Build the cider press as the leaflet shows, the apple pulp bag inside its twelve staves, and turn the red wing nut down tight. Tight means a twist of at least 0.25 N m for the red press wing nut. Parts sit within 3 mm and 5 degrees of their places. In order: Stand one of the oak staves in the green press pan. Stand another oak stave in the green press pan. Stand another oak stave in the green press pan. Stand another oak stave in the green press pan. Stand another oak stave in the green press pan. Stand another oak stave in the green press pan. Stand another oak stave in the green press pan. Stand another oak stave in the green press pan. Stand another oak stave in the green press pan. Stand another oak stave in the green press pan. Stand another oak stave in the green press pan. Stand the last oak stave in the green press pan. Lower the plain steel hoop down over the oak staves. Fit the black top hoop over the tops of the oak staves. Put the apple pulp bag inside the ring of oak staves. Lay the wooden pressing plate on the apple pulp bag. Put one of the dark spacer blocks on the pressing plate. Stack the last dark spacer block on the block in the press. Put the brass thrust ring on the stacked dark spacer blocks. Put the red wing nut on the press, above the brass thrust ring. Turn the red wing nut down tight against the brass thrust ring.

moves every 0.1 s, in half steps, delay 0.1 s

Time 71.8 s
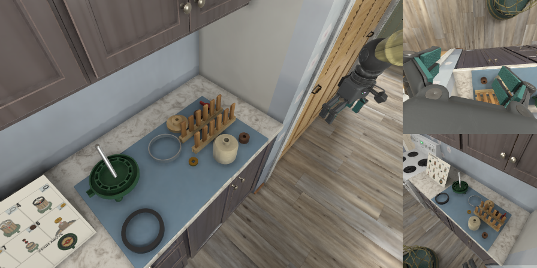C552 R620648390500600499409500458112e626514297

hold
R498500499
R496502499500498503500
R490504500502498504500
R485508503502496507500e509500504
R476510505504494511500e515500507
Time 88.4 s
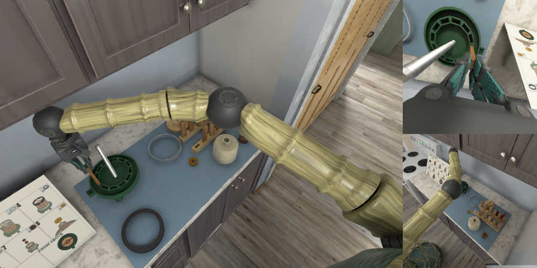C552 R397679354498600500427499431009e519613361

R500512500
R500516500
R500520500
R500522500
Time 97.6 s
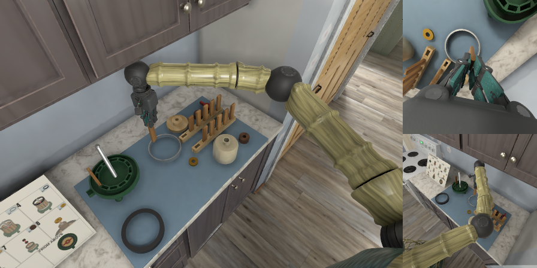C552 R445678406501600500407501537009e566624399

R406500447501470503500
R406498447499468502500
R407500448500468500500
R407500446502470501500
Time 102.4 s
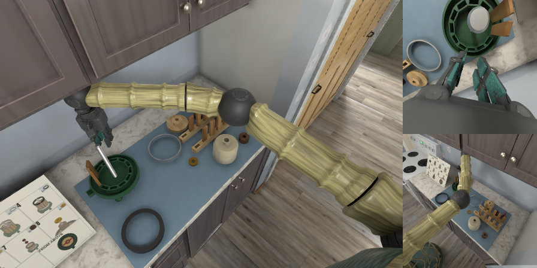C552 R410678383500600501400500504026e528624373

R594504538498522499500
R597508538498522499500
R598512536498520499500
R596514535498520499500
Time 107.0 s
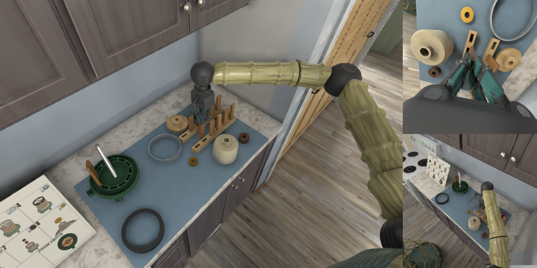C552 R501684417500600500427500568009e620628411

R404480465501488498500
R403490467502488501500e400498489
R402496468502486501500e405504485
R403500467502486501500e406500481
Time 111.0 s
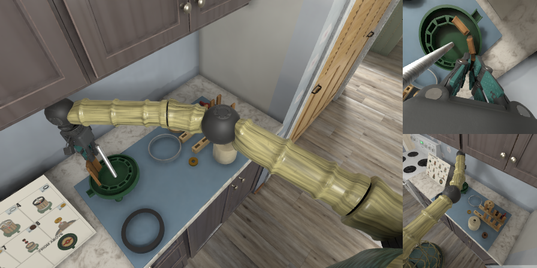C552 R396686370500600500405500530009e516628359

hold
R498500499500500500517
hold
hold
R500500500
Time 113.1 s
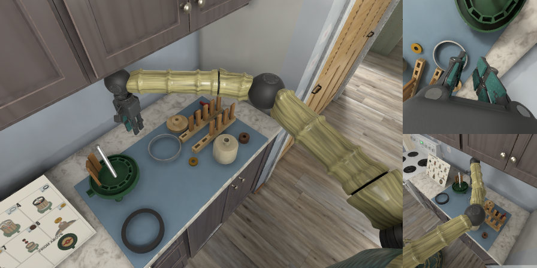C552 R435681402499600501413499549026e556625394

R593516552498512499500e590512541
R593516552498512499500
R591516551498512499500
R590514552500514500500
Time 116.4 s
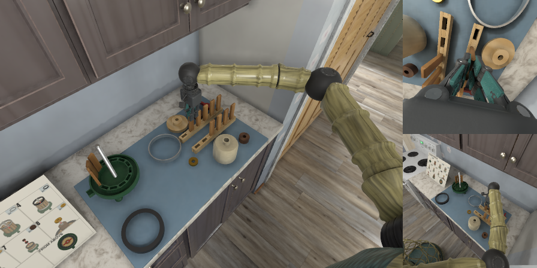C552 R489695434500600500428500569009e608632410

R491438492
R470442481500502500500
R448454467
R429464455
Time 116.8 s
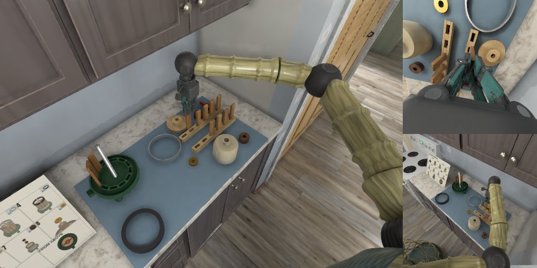C552 R485683431500600500429500570009e605628410

R416472446
R410482443500502500500e419494482
R410490440e414498479
R410498440502502501500e413504476
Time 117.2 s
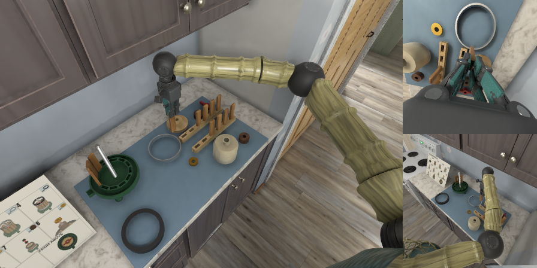C552 R467678420500600500429501571009e589625407

R409498442502502501500e414500471
R409500442e414496467
R407500441502502501500e410498462
R408498439
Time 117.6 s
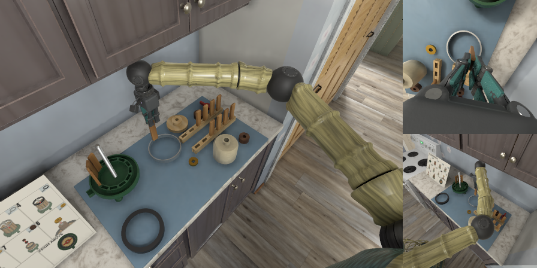C552 R447678407501600500430501571009e570625401

R410500441
R410500443501502503500
R409498442
R409498442502502501500
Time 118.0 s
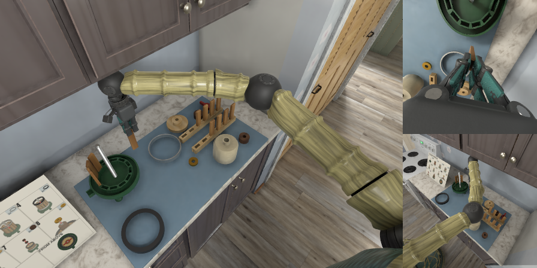C552 R429678396500600500431501572009e550624390

R410498443
R417498448
R431498456
R453498470
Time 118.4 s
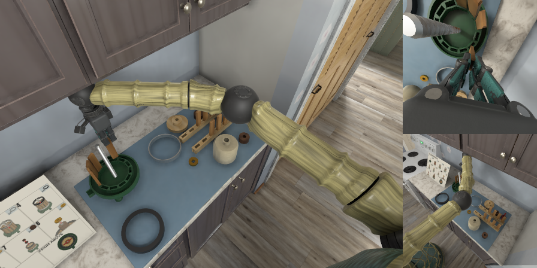C552 R408678382501600500432501573009e531623375

R473496483
R488498493
hold
R500502500
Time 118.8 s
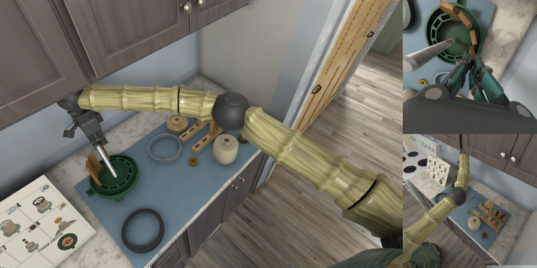C552 R403678379500600500432500573009e523623368

hold
hold
hold
R494500494
R490500489
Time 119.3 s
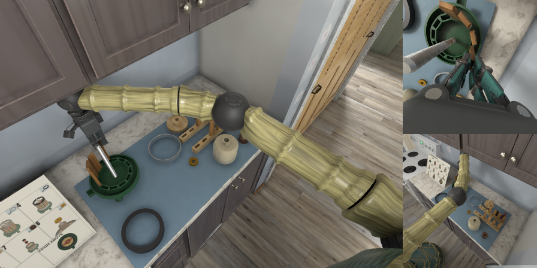C552 R403678379500600500432500573009e523623368

R490500489
R493500493
R498502496
R501504498
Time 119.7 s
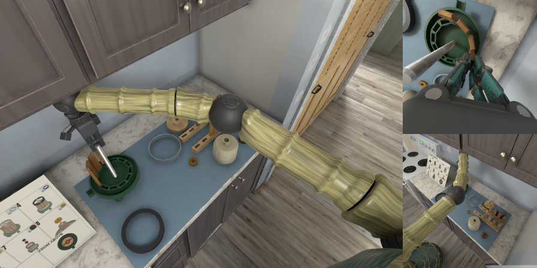C552 R401678377500600500432500573009e521624366

R500508500
R500512500
R500518500
R500522500
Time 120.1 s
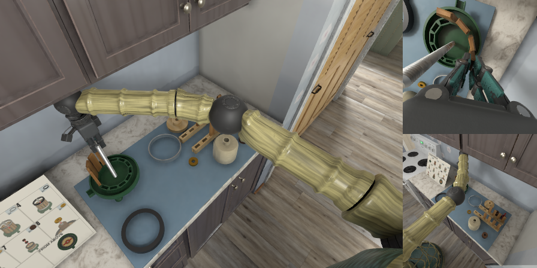C552 R401680377500600500432500573009e521625366

R501522498
R501518498
R500512500
R498506499
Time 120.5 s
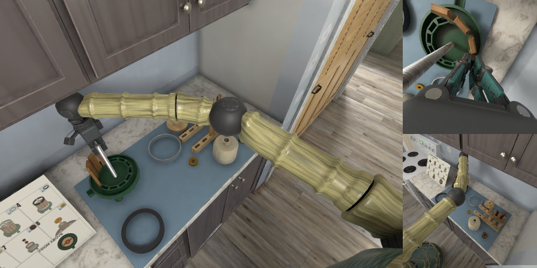C552 R401685377500600500432500573009e522627366

hold
hold
R501500498499500502517
hold
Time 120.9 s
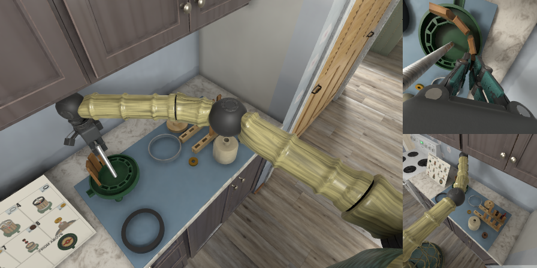C552 R401686377500600501432500573009e521627366

hold
hold
R500490500
R500476500
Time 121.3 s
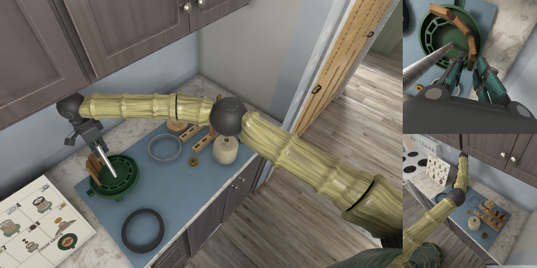C552 R401686377500600500432500573026e522627366

R502464501
R505462503
R521470516e519492522
R543484532
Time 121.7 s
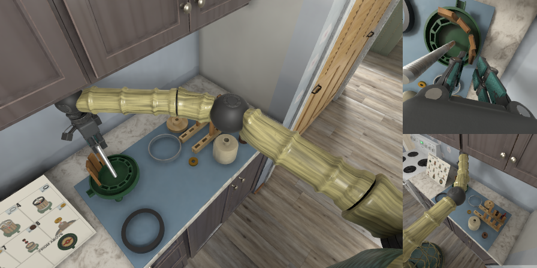C552 R402678377499600500432499573026e522624367

R567498544498500499500
R584500551
R592502549498498499500
R597504545
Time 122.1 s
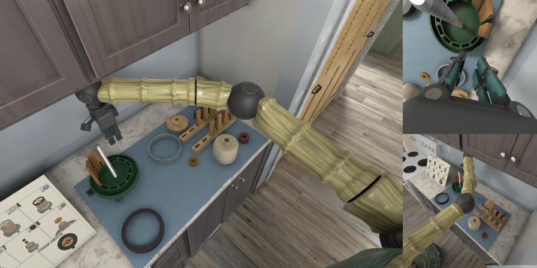C552 R415678386500600500432500573026e535624380

R596510542
R597512540e593514559
R597514541498498499500
R599514539
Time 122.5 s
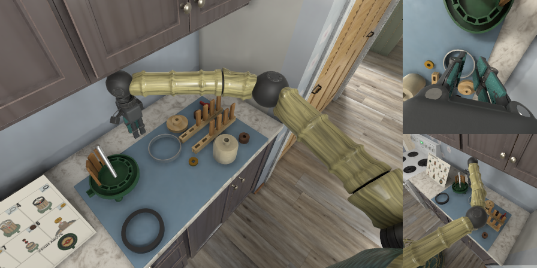C552 R435679395499600500431499572026e557625394

R600514537499498497500
R598514536
R597514538
R599514539498498499500e593512528
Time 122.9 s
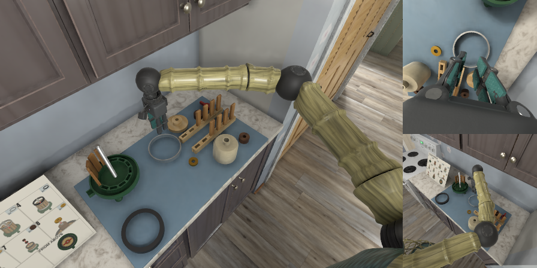C552 R459682405500600501430499571026e578626404

R599514539e594514524
R599514539e597508519
R598514536e595508515
R596510535498498499500e592510511
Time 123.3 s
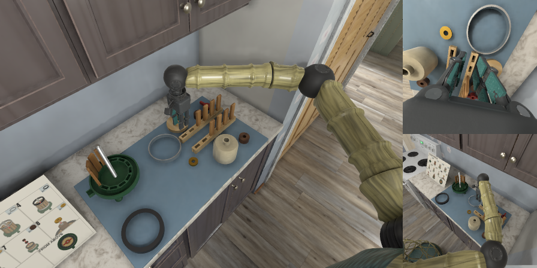C552 R481686414499600500429499571026e599628409

R595510537
R598516536
R592512534
R581510530499498497500
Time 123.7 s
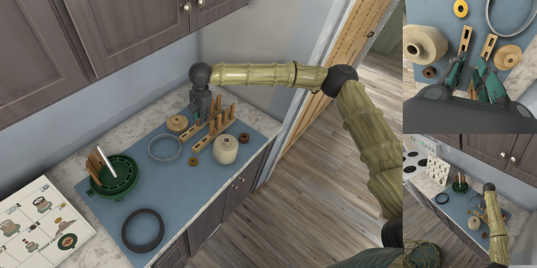C552 R502688422499600500429500570026e620629411

R560506521
R536502514e537510497
R519502507500500500500e518510497
Re507504500
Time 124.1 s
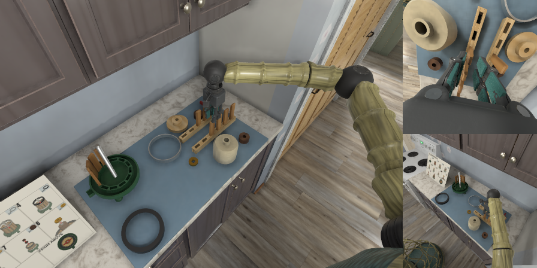C552 R513690427500600500428500569026e633630410

hold
R499500497
hold
hold
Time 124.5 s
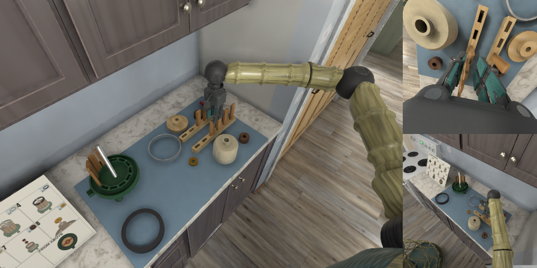C552 R514690427500600500428500569026e634631410

hold
R500508500
R498516499
R498526499
R500530500
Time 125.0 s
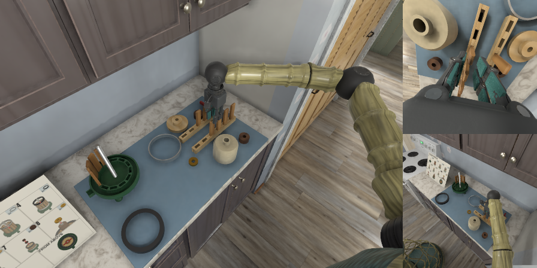C552 R514691427500600500428500569026e634631410

R500526500
R501516498
R499506497
hold
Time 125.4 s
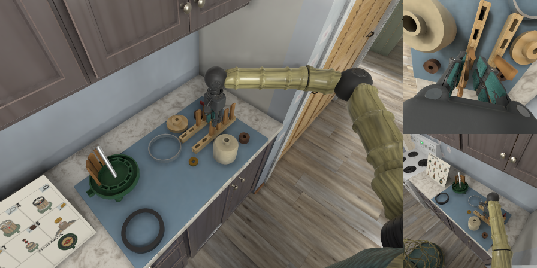C552 R514697427500600500428500569026e634633410

R498500499500500500474
hold
hold
hold
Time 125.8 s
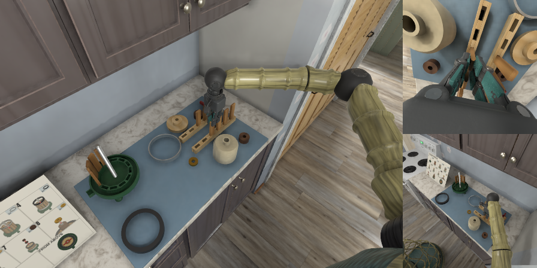C552 R514698427500600500428500569009e633633410

hold
hold
R499482497
R499464497
R498446496
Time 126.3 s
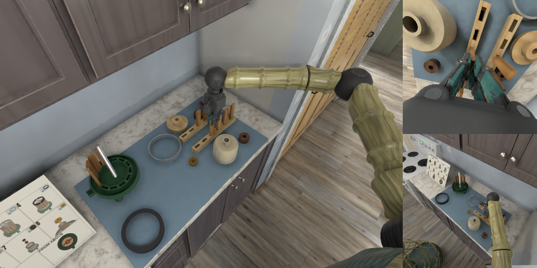C552 R514695427500600500428500569009e634632410

R490436494500502500500
R469442485500506500500
R445452475501510498500e446486503
R423464465501514498500e427490503
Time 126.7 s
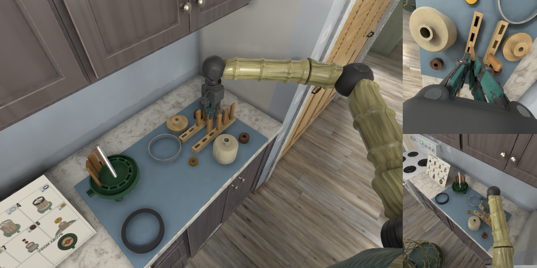C552 R510683425500600500430500572009e631628410

R408470458500516500500e416490501
R403480455500516500500e411490498
R404494453502516501500e406496495
R403498455502518501500e404498491
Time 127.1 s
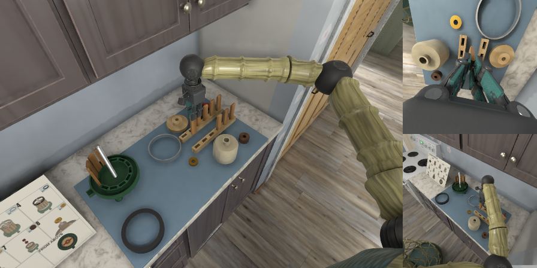C552 R493678417500600499438501578009e613625411

R402498457502518501500e404498487
R401498454502516501500
R401498454502516501500
R403498455501516503500
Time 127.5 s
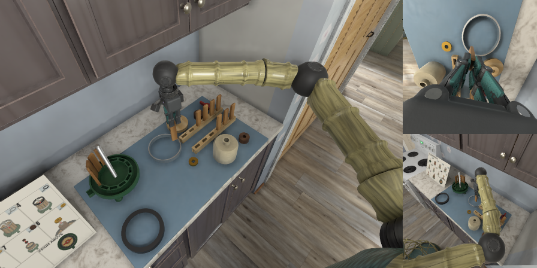C552 R469678406501600500450501587009e592625408

R403500455501516503500
R402500457502518501500e404502465
R400498456502518501500e403502460
R401500454502516501500e407502456
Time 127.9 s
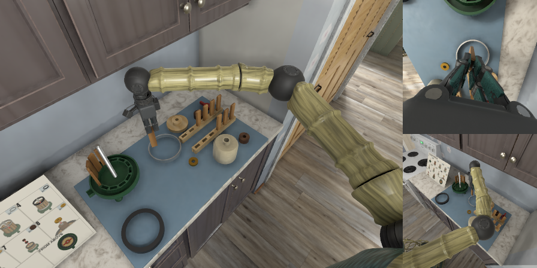C552 R447678397501600499462501592009e571624401

R403498455502516501500
R405498456501518503500
R406500457502516504500
R415500463503510502500
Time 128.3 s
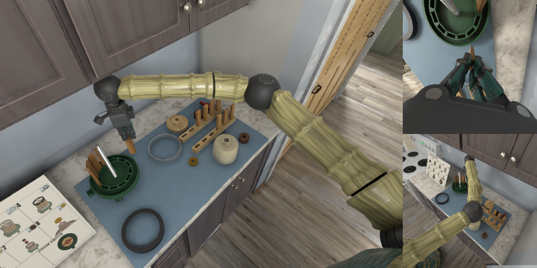C552 R426678387501600499474501597009e549624390

R429498469502506501500
R450496478
R470498488
R488498497
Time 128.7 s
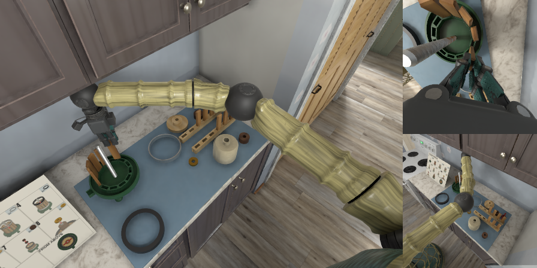C552 R413678381501600500478501598009e534623378

R497500501
hold
hold
hold
R492500497
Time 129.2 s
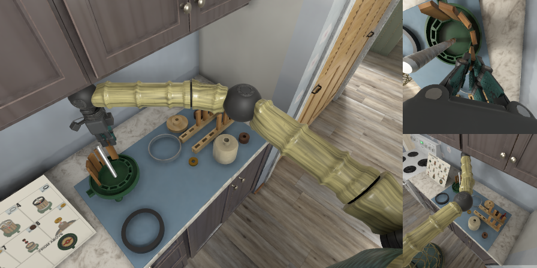C552 R412678381500600500478500598009e532623377

R486500496
R486500496
R490500496
R496502500
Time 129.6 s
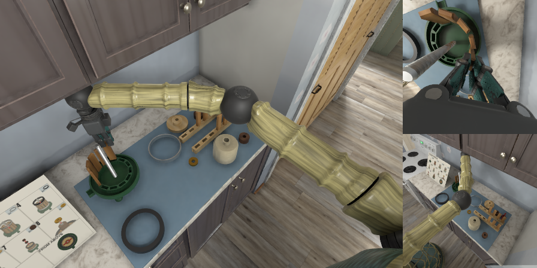C552 R409678380500600500478500597009e530623375

R500506500
R500510500
R500512500
R500518500
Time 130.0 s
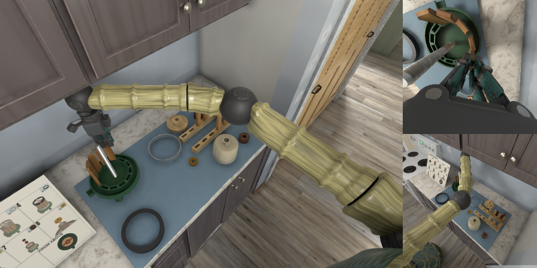C552 R409680380500600500478500598009e529624374

R501522498
R498522499
R498518499
R499512497
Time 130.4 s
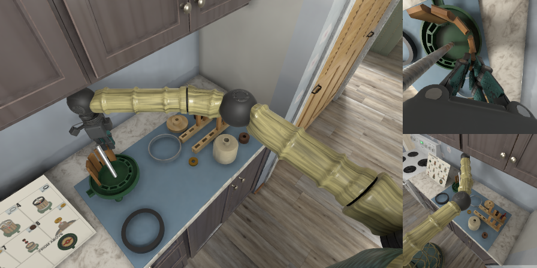C552 R409684380500600500478500598009e529626374

hold
R500502500
hold
hold
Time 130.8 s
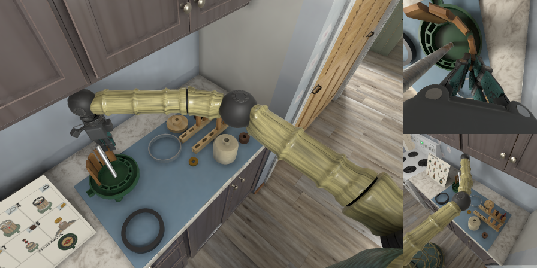C552 R409686380500600500478500598009e529627374

hold
hold
R498500499500500500517
hold
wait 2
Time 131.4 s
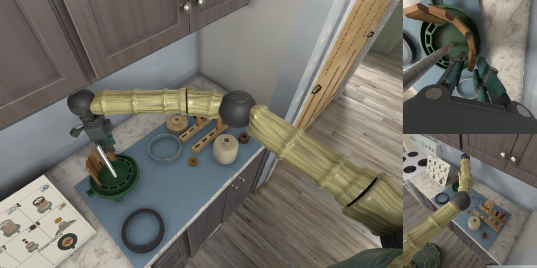C552 R409686380500600500478500598026e529627374

R503490499
R501476498
R502464501
R505462503500498500500
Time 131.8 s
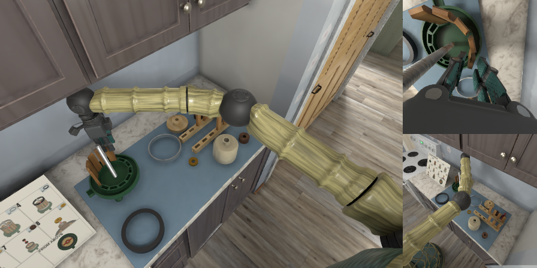C552 R409682380500600500478500597026e529626374

R520470513500496500500
R539484527500492500500e541498536
R560496543500490500500e558504551
R577502554500486500500e575508562
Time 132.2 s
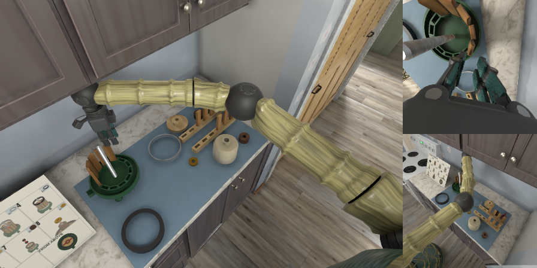C552 R413677383500600500474500597026e534623378

R584504558498484499500e580504560
R584510558498484499500e583504555
R582514557498484499500e582506550
R584514558498484499500e584508546
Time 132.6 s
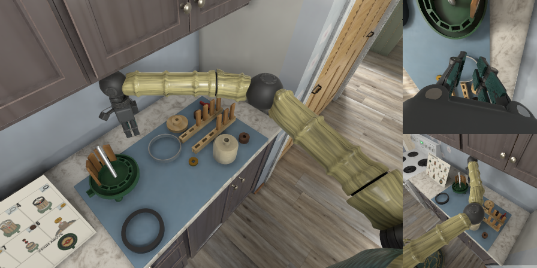C552 R433679397500600500463499593026e551624391

R584514558498486499500e585510542
R584512558498486499500e581508537
R584512558498484499500e576506534
R583516555499484497500e579508529
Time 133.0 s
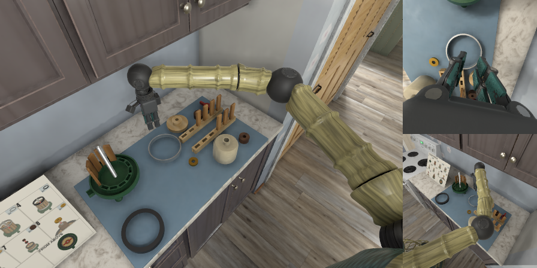C552 R451682410499600500452500588026e570626401

R582514557501484498500e581508525
R584516558500484500500
R584510558498486499500
R585514556498486499500
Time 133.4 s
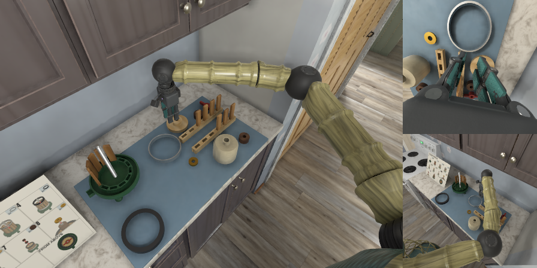C552 R467685421499600500443499582026e588628407

R582514554500484500500
R582514557501484498500
R577512554499486497500e561510508
R567510547498488499500e558514506
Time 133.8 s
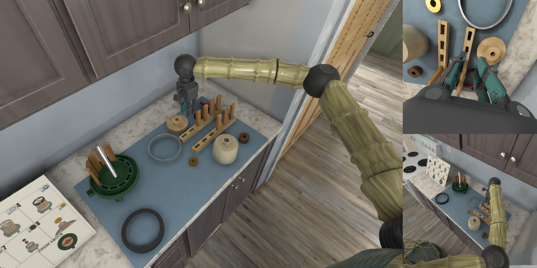C552 R487688435500600500433500574026e604628410

R551508535500490500500
R534502521500494500500
R518502509501496498500
R505500503
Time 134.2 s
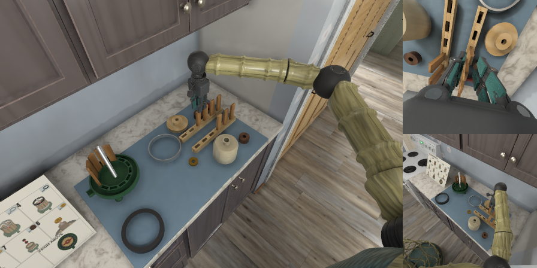C552 R497690442500600500428500570026e614630411

hold
hold
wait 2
R498508499
R498518499
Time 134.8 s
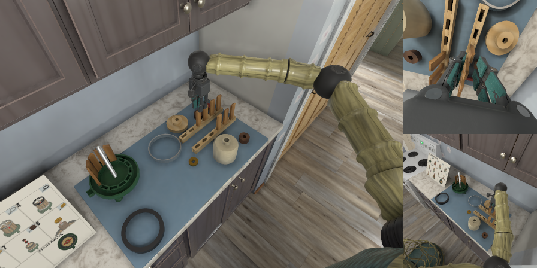C552 R498690443500600500428500569026e615630411

R499528497
R498530499500502500500
R498524499
R498514499
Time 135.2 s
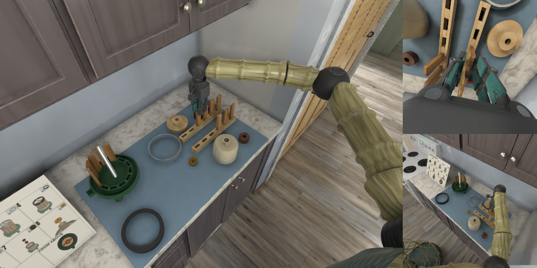C552 R498696443500600500428500570026e614632411

R499506497
R501502498
R501500498500500500474
hold
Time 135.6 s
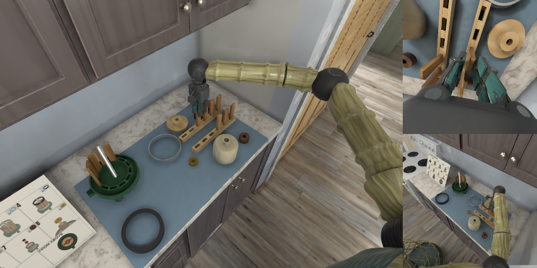C552 R497698443500600500428500570026e614633411

hold
hold
hold
hold
R498482499
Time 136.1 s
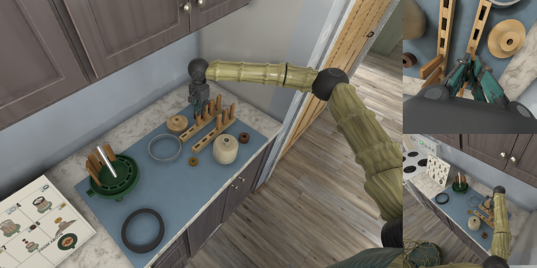C552 R498698443500600500428500570009e614633411

R498466499
R499450497
R496442495500502500500
R484446485500508500500
